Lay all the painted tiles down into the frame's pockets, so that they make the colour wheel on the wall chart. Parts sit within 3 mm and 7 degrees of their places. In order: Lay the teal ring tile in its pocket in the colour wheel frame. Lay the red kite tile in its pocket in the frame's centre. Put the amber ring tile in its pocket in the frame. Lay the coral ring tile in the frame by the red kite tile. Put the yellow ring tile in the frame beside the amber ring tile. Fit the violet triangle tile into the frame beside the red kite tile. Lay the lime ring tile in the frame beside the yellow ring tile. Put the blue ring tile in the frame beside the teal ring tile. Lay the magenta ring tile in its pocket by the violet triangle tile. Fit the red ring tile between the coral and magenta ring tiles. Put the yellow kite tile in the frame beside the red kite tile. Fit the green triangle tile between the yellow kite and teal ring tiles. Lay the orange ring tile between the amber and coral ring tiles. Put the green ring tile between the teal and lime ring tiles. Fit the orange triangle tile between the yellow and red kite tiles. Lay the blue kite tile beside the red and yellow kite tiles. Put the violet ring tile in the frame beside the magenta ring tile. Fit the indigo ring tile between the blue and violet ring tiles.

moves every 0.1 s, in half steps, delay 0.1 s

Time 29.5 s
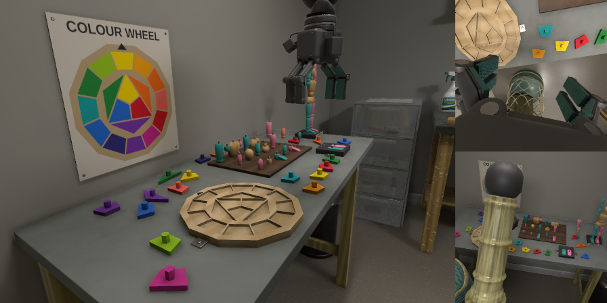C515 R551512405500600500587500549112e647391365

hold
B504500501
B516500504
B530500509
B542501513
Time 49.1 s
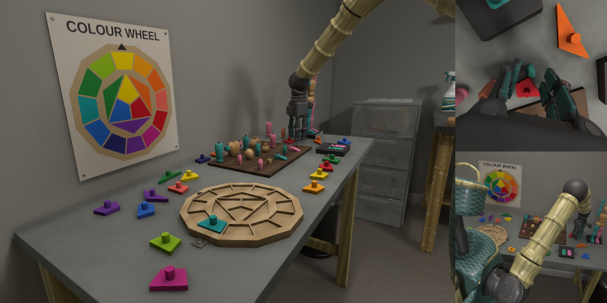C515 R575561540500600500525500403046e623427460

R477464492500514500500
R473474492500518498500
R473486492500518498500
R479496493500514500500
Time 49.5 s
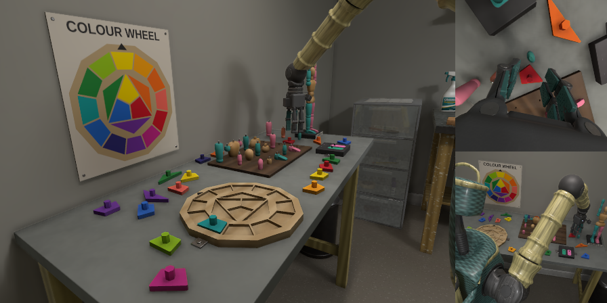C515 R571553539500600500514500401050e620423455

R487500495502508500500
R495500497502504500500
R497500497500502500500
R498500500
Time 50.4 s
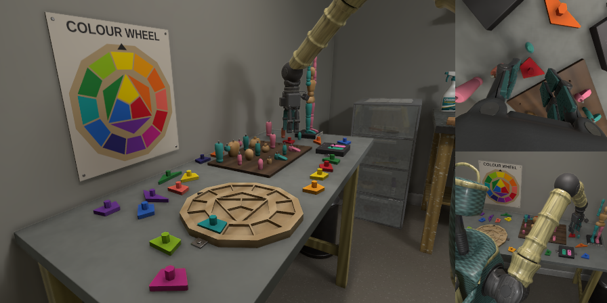C515 R568552538500600501506501400050e616423453

R496514499
R498526500
R498534500e497518514
R498532500e499518514
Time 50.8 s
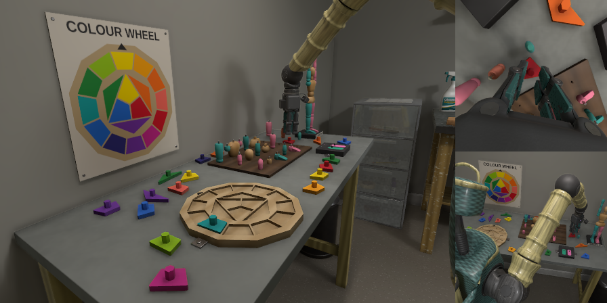C515 R567556538499600500506500400025e615425454

R500526500e496514509
R500518500e496508507
R500510500500500500475e499504504
Re500502502
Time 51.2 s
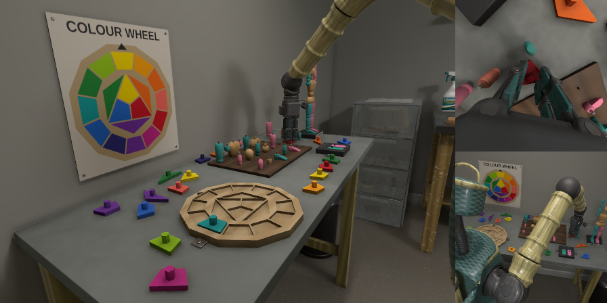C515 R567562538499600500507500400025e615428457

hold
hold
hold
hold
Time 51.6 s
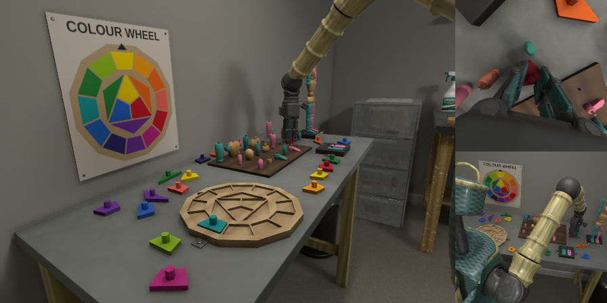C515 R567562538499600500507500400017e615429457

hold
hold
R500496498
R500484498
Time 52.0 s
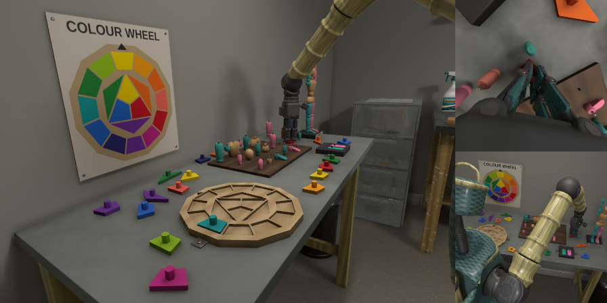C515 R567562538499600500507500400008e615428457

R499468496
R499452487
R500444475
R498450448
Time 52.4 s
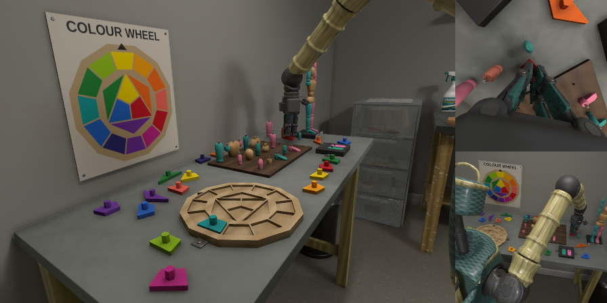C515 R567554536499600500506500400008e616422452

R494462422e505446446
R490468405e500446438
R487470398500498498500e497446434
R482474395499490498500
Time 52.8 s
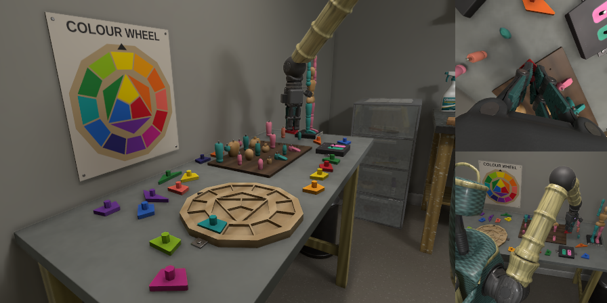C515 R566547521499600501506501400008e617413442

R480476394498478500500
R476480395498466500500
R472482395498458500500
R468488394498454500500e517472463
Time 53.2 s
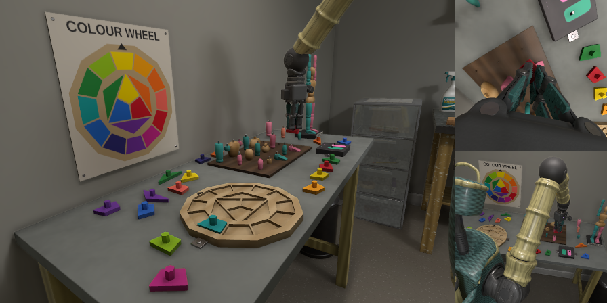C515 R562542498500600501522501402008e617402428

R464496395498452500500
R463504397498450501500
R461508398498452500500
R460508400500452500500e495492478
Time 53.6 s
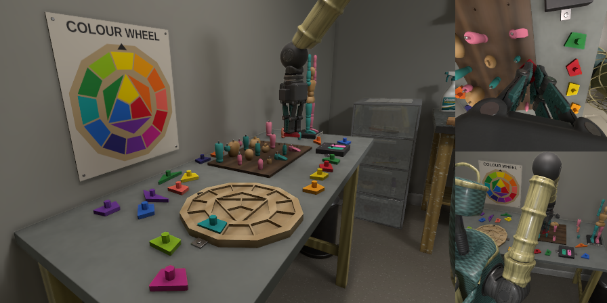C515 R553541472500600501559501419008e618396418

R459510398500452502500e495494485
R458510400498452501500e489498485
R456510401498452500500e483500484
R452510400498454500500e481504485
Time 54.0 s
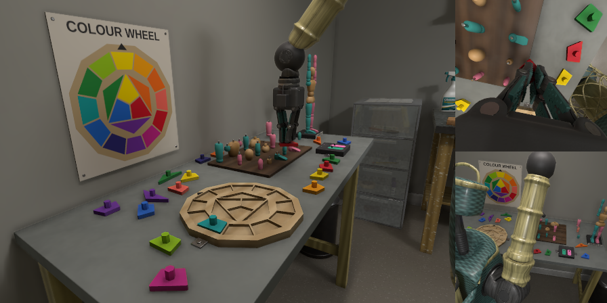C515 R545543452500600501582501442008e616395414

R451510402500454500500e479504487
R453510404500452500500e474506488
R451510404498452501500e470508487
R449510404498454501500e468512486
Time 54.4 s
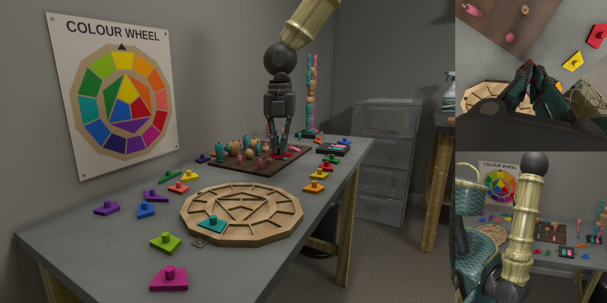C515 R535545430500600502597500475008e610396409

R449510404498454500500e466514488
R449510404498452500500e464516487
R450510408500454502500e462518487
R455510415500458502500
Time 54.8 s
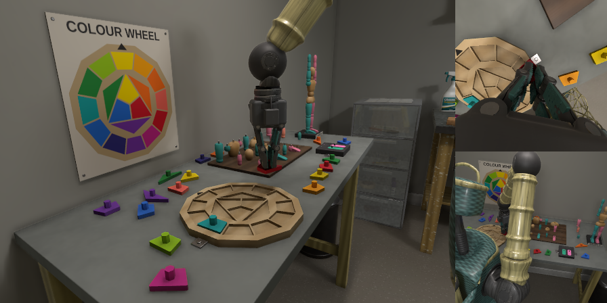C515 R523548409500600501599500511008e602399405

R460510427498464500500
R470514445498472500500
R478520462500482502500e476520513
R488522481500490502500e484522525
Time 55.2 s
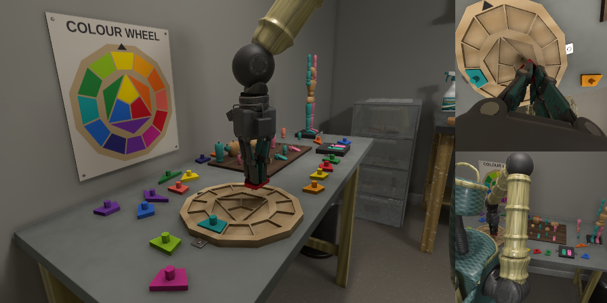C515 R514551391500600501592499540008e593404403

R496522493e487518521
R500518500e491512512
R500512500
hold
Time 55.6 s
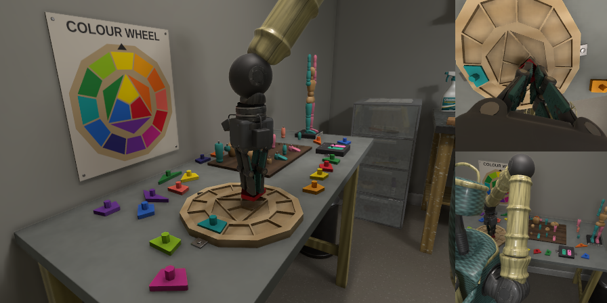C515 R513555390500600500590500543008e591406406

hold
hold
R502508500e497506512
R501514502e493514521
